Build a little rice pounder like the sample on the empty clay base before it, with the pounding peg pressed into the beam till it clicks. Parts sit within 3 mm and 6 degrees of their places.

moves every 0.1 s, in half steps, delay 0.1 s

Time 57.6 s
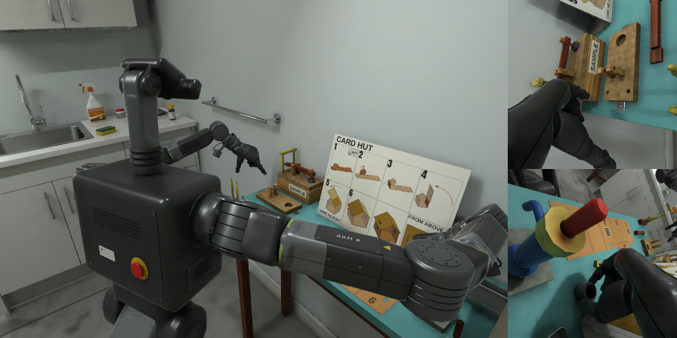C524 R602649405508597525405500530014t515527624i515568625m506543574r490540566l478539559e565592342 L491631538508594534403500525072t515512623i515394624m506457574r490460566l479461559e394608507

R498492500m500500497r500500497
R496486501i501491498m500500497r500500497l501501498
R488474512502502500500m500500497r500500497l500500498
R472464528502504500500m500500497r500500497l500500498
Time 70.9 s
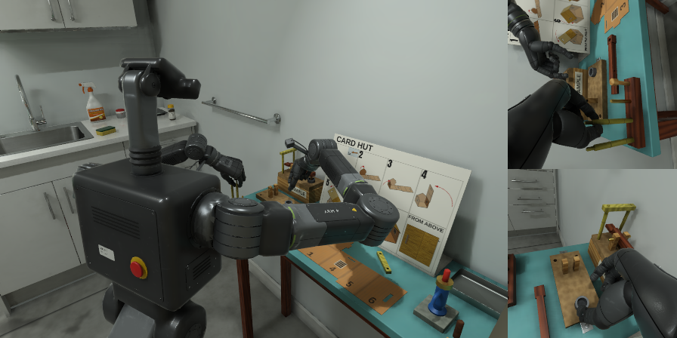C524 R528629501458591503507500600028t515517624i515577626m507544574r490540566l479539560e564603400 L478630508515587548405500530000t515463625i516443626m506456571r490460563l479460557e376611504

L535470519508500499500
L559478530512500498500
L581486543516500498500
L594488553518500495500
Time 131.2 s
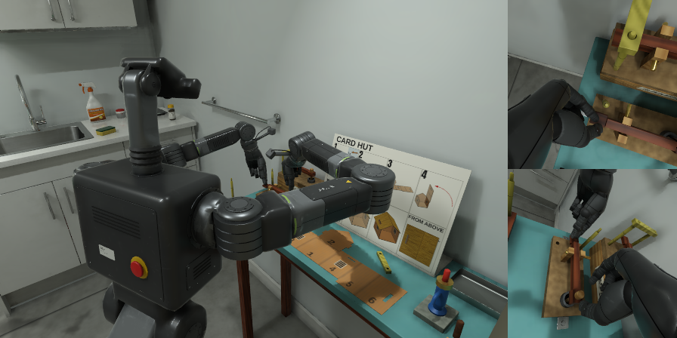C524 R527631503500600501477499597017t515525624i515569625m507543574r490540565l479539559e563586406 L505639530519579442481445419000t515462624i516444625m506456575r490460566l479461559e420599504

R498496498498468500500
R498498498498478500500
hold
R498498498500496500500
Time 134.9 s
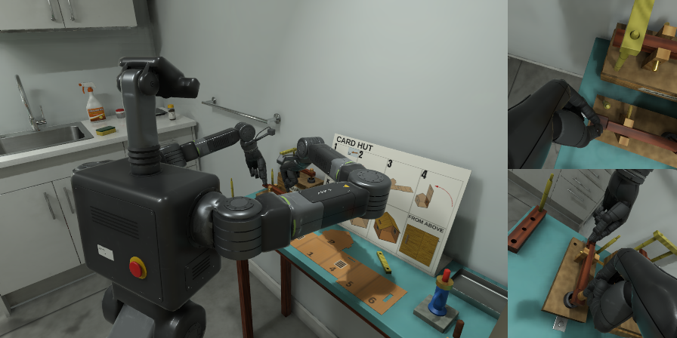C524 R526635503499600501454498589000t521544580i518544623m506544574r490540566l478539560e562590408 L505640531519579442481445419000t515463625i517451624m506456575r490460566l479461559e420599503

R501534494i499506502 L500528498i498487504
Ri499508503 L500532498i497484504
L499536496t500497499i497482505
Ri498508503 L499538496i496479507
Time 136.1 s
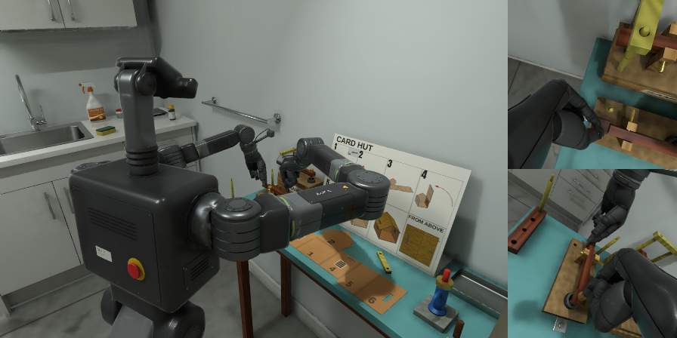C524 R526635503499600502454498589000t521544580i518544623m506544574r490540566l478539560e562591408 L505642532520579442480446418000t515467625i518457620m506456575r490460566l479461559e421601503

L499530494i493456507
Ri497516504 L499522492i493456507
Ri497517504 L499506490i493456507e495496505
Ri497516504 L499490492i494457505
R504530497 L499478494i494460504
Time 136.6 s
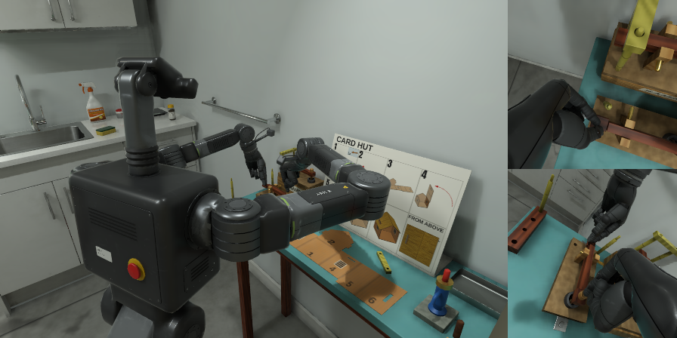C524 R526635503499600502454498589000t521544580i518545624m506544574r490540566l478539560e562591408 L505640531520579442481445419000t515465625i517451623m506456575r490460566l479461559e421600503

R504524499i497516504 L500472500t500498500i495465501
R504512499i497516504 L499476504
R502498500i497516504 L499482504i498484499
R500484498 L500486500i502513500
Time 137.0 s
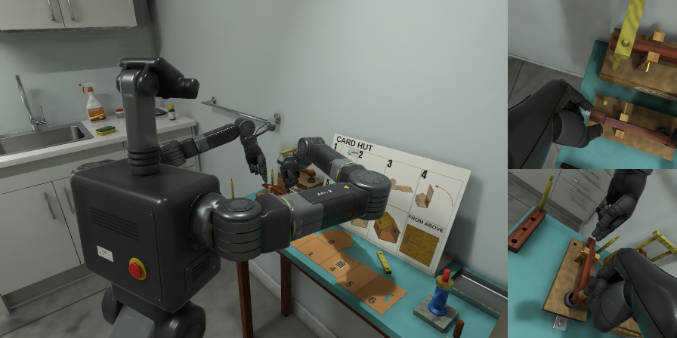C524 R527635503499600501454499589000t521544580i517548624m506544574r490540566l478539560e562590408 L505635530519579442481445419011t515463625i512417628m506456575r490460566l479461559e420597504

R495464497i500501500 L497488496i503521500
R495464495i502490498 Li502519499
R495476497i502489497 Li501511499
R498490498i501492498 Li501507499
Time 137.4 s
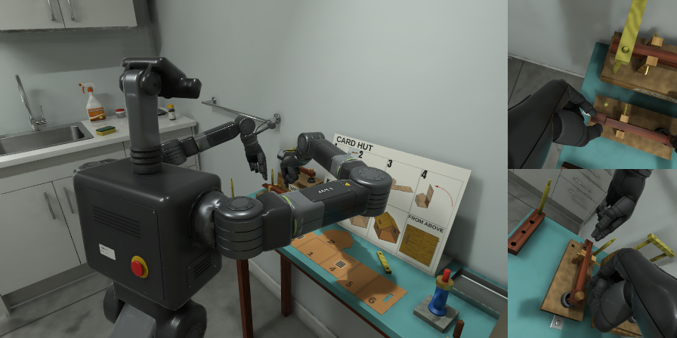C524 R527631503499600500454500589000t521544580i516556627m506544574r490540566l478539560e562588408 L505633530519579442481445419002t515462625i515434628m506456575r490460566l479461559e420596504

Li501506499
Li501505499
Li501503499
Li500502499
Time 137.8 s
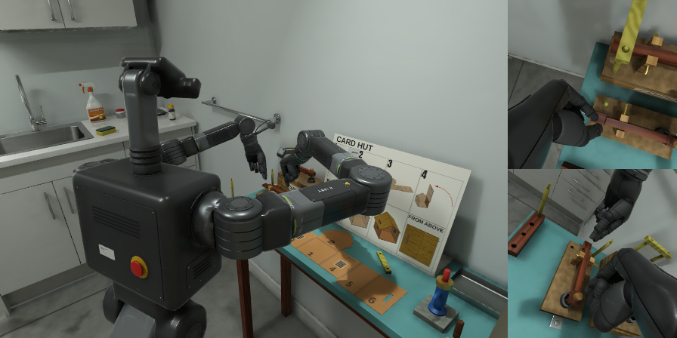C524 R527630503499600500454500589000t521544580i517548625m506544574r490540566l478539560e562588408 L505633530519579442481445419000t515462625i516442627m506456575r490460566l479461559e420596504

hold
hold
R500502500 L498502500
hold
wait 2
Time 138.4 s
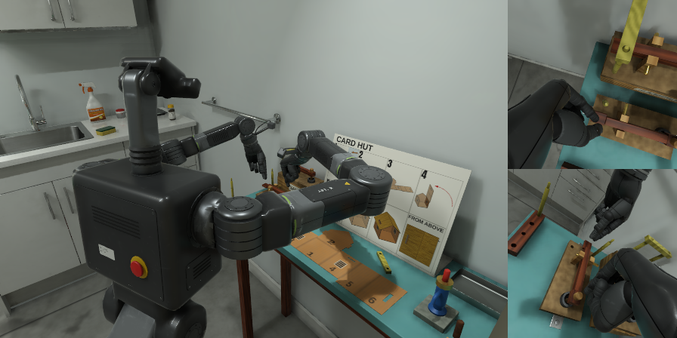C524 R527630503499600500454500589000t521544580i517548625m506544574r490540566l478539560e562588408 L505633530519579442481445419000t515462625i516444626m506456575r490460566l479461559e420596504

R497500505504504497500
R496502513508508497500
R494508527513516492500e495494509
R492512542521526489500
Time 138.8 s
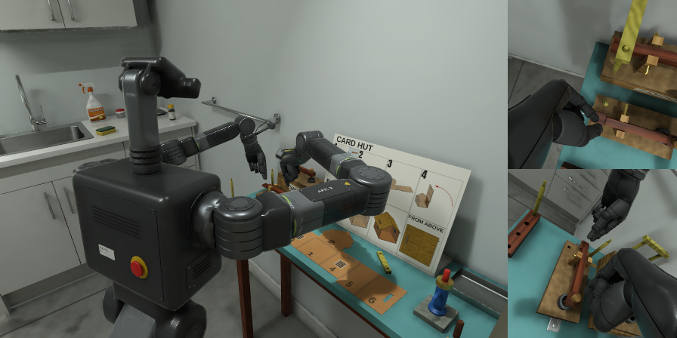C524 R527630505501600503457498590000t521544580i517548625m506544574r490540566l478539560e562588408 L505633530519579442481445419000t515462625i516444626m506456575r490460566l479461559e420596504

R488516558528534486500
R485520567534538485500
R484522571534538483500
R485524567534538485500
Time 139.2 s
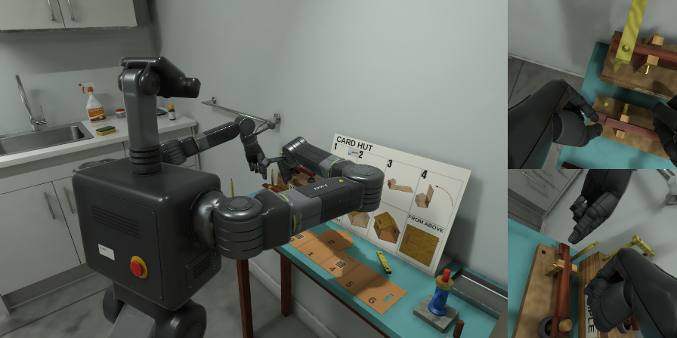C524 R525634517512597520478483596000t521544580i517548625m506544574r490540566l478539560e560588412 L505634530519579442481445419000t515462625i516444626m506456575r490460566l479461559e420596504

R488528554529532488500
R491532540523524491500
R495526523513514494500
R497520508
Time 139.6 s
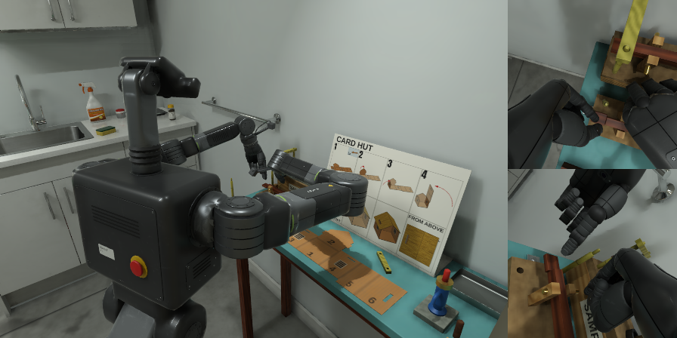C524 R524639527525591532494468595000t521544580i517548625m506544574r490540566l478539560e554596420 L505634530519579442481445419000t515462625i516444626m506456575r490460566l479461559e420596504

R500510500502502498500
R500504498
hold
hold
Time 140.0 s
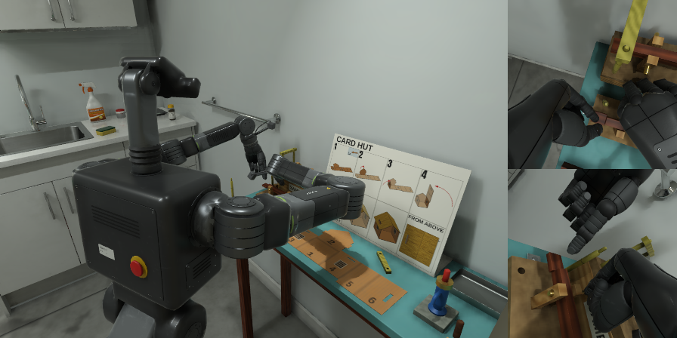C524 R524642528526591533495467594000t521544580i517548625m506544574r490540566l478539560e553599421 L505633530519579442481445419000t515462625i516444626m506456575r490460566l479461559e420596504

R497498496
R495498495
R493500493
R491500491
R491498491
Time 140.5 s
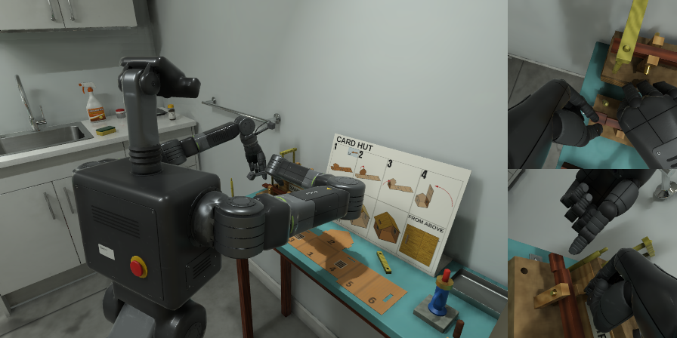C524 R523642527526591533495467594000t521544580i517548625m506544574r490540566l478539560e553599421 L505634530519579442481445419000t515462625i516444626m506456575r490460566l479461559e420596504

R491498493
R491498493
R491498493
R493496493
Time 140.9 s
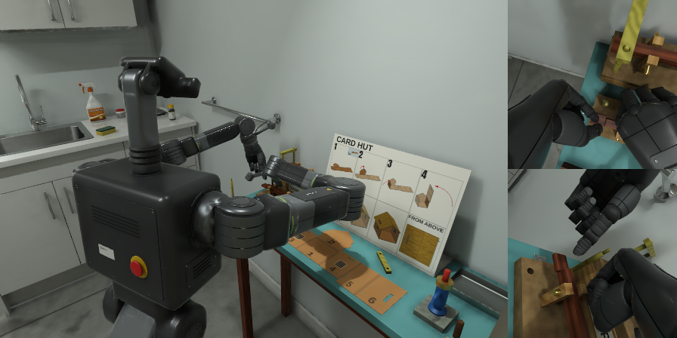C524 R521642526526591533495467594000t521544580i517548625m506544574r490540566l478539560e553600421 L505634530519579442481445419000t515462625i516444626m506456575r490460566l479461559e420596504

R495498495
R500498498
R504498501
R509494507
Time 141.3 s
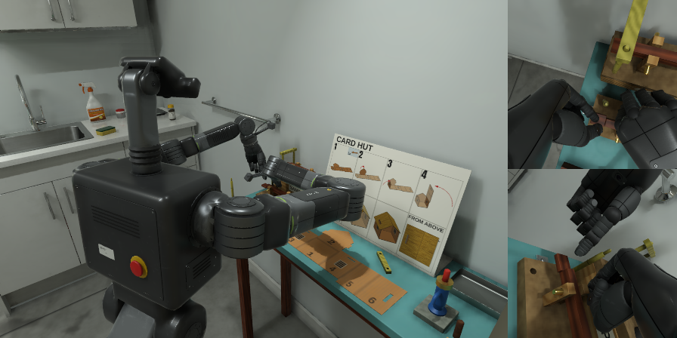C524 R521642526526591533495467594000t521544580i517548625m506544574r490540566l478539560e553600421 L505634530519579442481445419000t515462625i516444626m506456575r490460566l479461559e420596504

R511488508e501488504
R509476507e503480504
R504466501
R502468500
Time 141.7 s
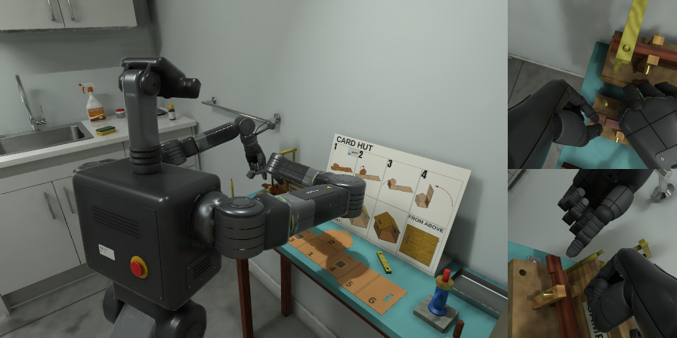C524 R523639527526591533495467594000t521544580i517548625m506544574r490540566l478539560e553598421 L505634530519579442481445419000t515462625i516444626m506456575r490460566l479461559e420596504

R500476498
hold
hold
hold
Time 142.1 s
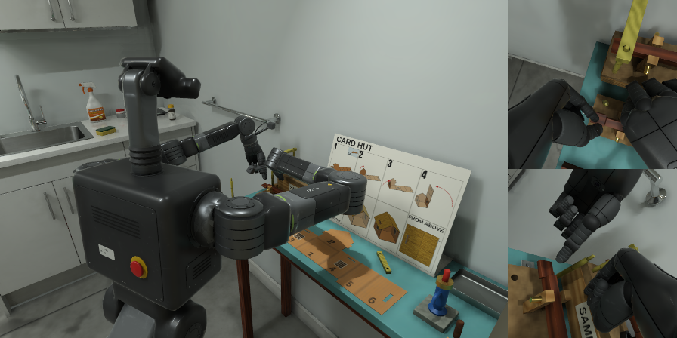C524 R523636527526591533495467594000t521544580i517548625m506544574r490540566l478539560e554596421 L505634530519579442481445419000t515462625i516444626m506456575r490460566l479461559e420596504

hold
hold
R500496498
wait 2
R500492488 L491494493504500501500t500505500i500495500
R505486475498500500500 L480490489511498505500t500511500i499490500
R513476450496502499500 L463484479519496507500i499490500
R518470427494502499500 L447478471528496510500
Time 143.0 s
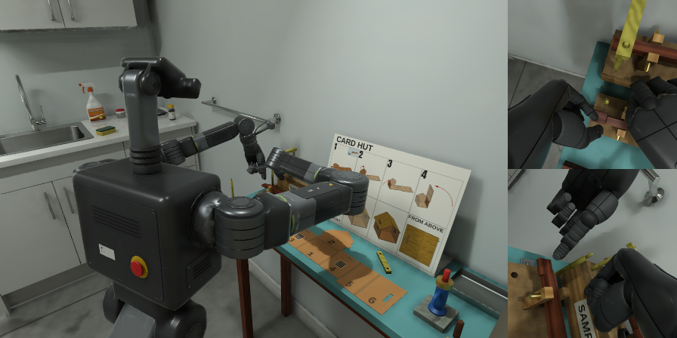C524 R524635525526591532496468594000t521544580i517548625m506544574r490540566l478539560e555595419 L503633530518581444482447417004t515467625i516440626m506456575r490460566l479461559e418596505

R523466404490504497500e541470436 L426472462538496515500
R525470389488504498500e540468428 L415466454547494518500
R522482386488506498500e536474426 L408464450551494519500
R518500388486506498500 L410468452549494519500e447466510
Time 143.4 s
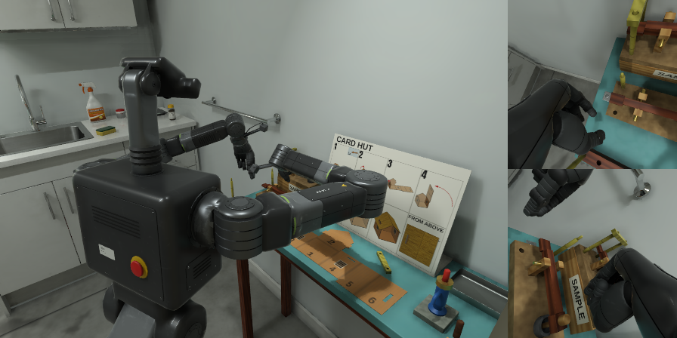C524 R528629509528592527497473596000t521544580i517548625m506544574r490540566l478539560e562590408 L490629524512593466489467406013t515473625i515433626m506456575r490460566l479461559e405594508

R512520397486506498500 L424478460543496516500e460460506
R503532407486506498500 L439490468534496513500e472458504
R487538423486504498500 L461500479520496509500e484468502
R471536439486504498500 L476504487511498507500e494478501
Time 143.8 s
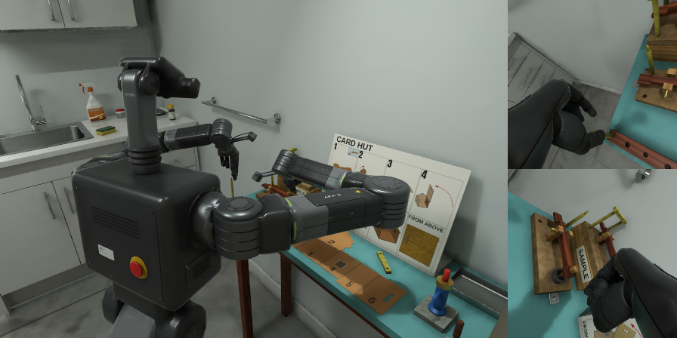C524 R531631488530594518501480598000t521544580i517548625m506544574r490540566l478539560e568589395 L475625517503600496495496400013t515473625i515433626m506456575r490460566l479461559e395587510

R454524462486506498500 Le496488501
R438512478485506496500
R423490497485504496500
R412474508488504498500
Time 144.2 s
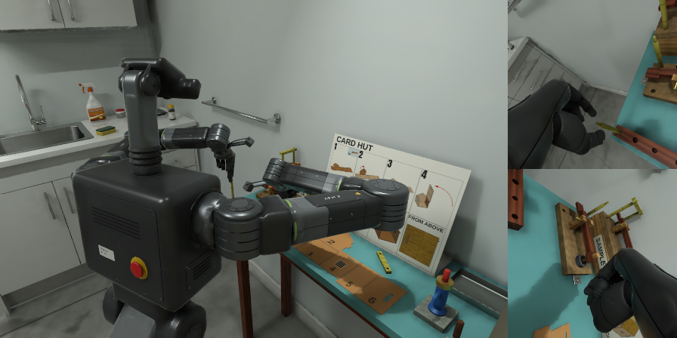C524 R524637479532594509504490599000t521544580i517548625m506544574r490540566l478539560e567590398 L472626516500600501496501400013t515473625i515433626m506456575r490460566l479461559e394584510

R414460518490504497500
R422456521490504497500e448468590
R442462518e457470567
R461474512496502499500
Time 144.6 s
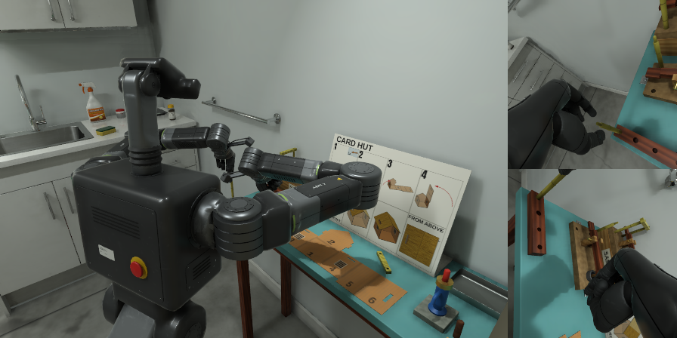C524 R507631482534594500506497600000t521544580i517548625m506544574r490540566l478539560e558586416 L472625516500600500496500400013t515473625i515433626m506456575r490460566l479461559e394584510

R482488503
hold
R500498498
R500498498 L500498498
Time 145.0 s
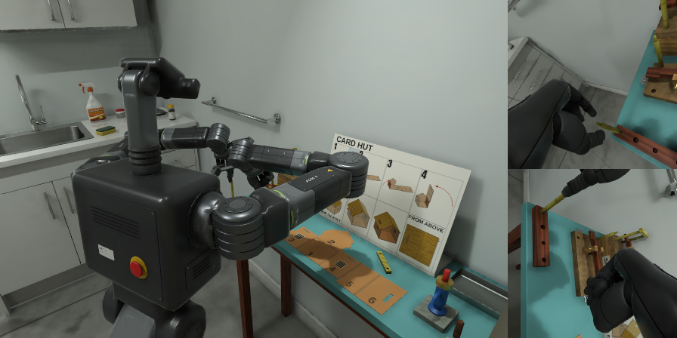C524 R502628483534594498507499600000t521544580i517548625m506544574r490540566l478539560e554583422 L472626516500600500496500400013t515473625i515433626m506456575r490460566l479461559e395584510

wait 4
L500496498
hold
hold
L502502498
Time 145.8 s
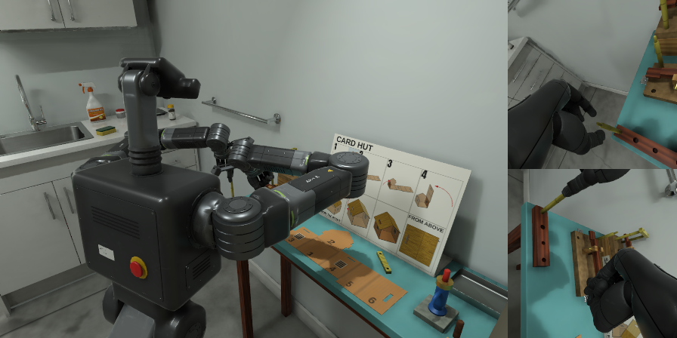C524 R502628483534594498507499600000t521544580i517548625m506544574r490540566l478539560e554583422 L472625516500600500496500400013t515473625i515433626m506456575r490460566l479461559e394584510

L502508498
L500518498
L500524498
L500522498
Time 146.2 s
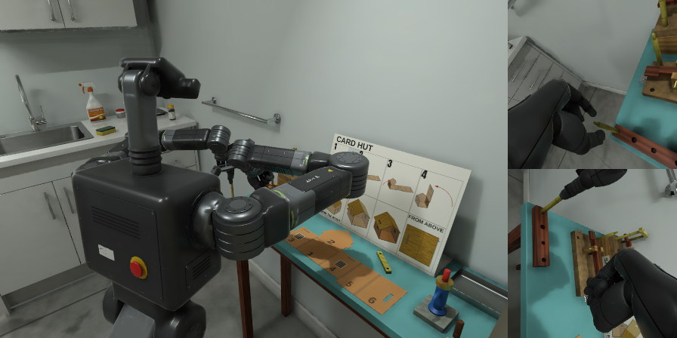C524 R503628483534594498507499600000t521544580i517548625m506544574r490540566l478539560e554583422 L472628516500600500496500400013t515473625i515433626m506456575r490460566l479461559e395585510

L500514498
hold
L500500498
hold
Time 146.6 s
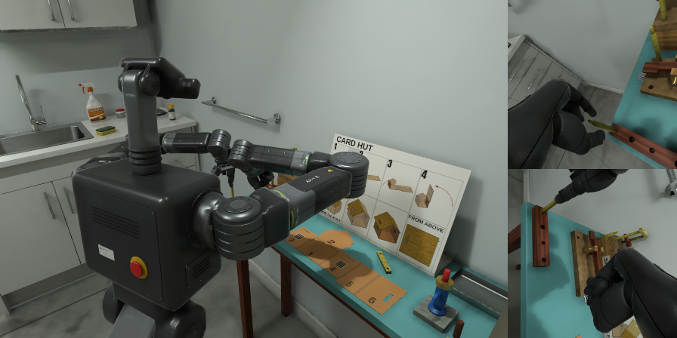C524 R503628483534594498507499600000t521544580i517548625m506544574r490540566l478539560e554584422 L472631516500600500496500400013t515473625i515433626m506456575r490460566l479461559e395587510

hold
Lt500493500i500506500
hold
Lt500494500i501507500
Lt500494500i501507500
Lt500495500i501507500
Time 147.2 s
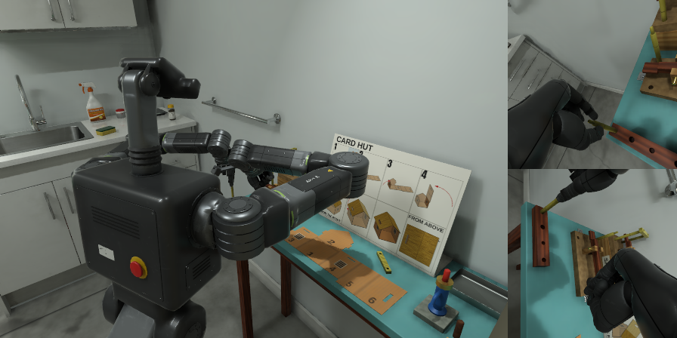C524 R503628483534594498507499600000t521544580i517548625m506544574r490540566l478539560e554583422 L472631516500600500496500400003t515466625i516440626m506456575r490460566l479461559e395587510

Lt500494500i501507500
Lt500496498i501505498m500500499
Lt501495498i501506498m500500497r500500498l500499498
L500496498r500500497l500500498
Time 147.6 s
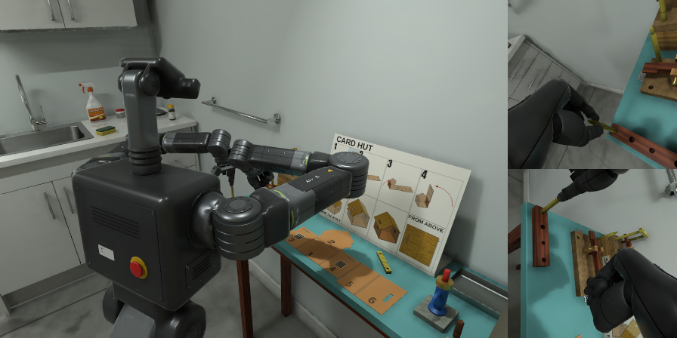C524 R502628483534594498507499600000t521544580i517548625m506544574r490540566l478539560e554583422 L472631516500600500496500400000t515464625i516444626m506456574r490460566l479461559e395587510

L500488498i500505498m500500497r500500497l500500497
L506476501t500495498m500500497r500500497l500500498
L517468506499500496500
L541468516496500488500
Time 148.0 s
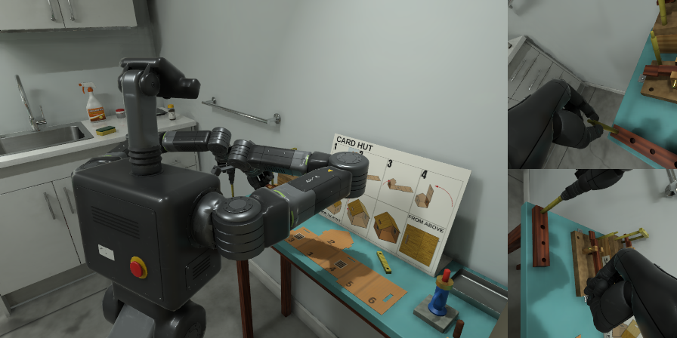C524 R502628483534594498507499600000t521544580i517548625m506544574r490540566l478539560e554584422 L473628516500600500496500400000t515464624i516444626m506456570r490460562l479461556e395586510

L571472528495500478500
L590482538494500475500e542502496
L590496538496500474500e542508494
L569504529497500478500
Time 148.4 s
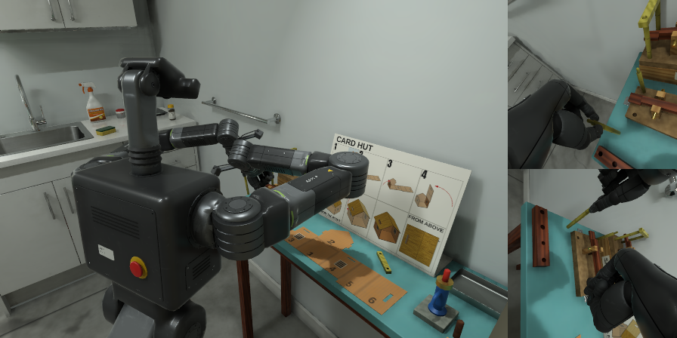C524 R503628483534594498507499600000t521544580i517548625m506544574r490540566l478539560e554583422 L487624522513599497495497400000t515464624i516444626m506456569r490460561l479461556e401586509

L543508516
L519506507501500492500
hold
hold
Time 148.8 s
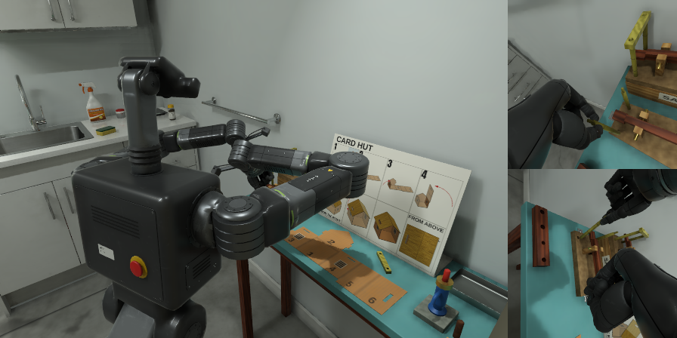C524 R503628483534594498507499600000t521544580i517548625m506544574r490540566l478539560e554583422 L496625525521598496495497400000t515464624i516444626m506456569r490460561l479461556e406588509

L500498498
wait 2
L500500498502498500500
L498502498504498499500
L497506496506498499500
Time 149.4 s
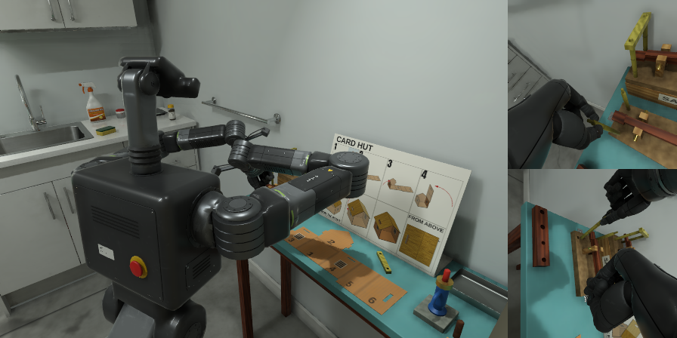C524 R503628483534594498507499600000t521544580i517548625m506544574r490540566l478539560e554583421 L496626526522597496496497400000t515464624i516444626m506456569r490460561l479461556e406588509

L497510494508498499500
L497508496
L498506498
hold
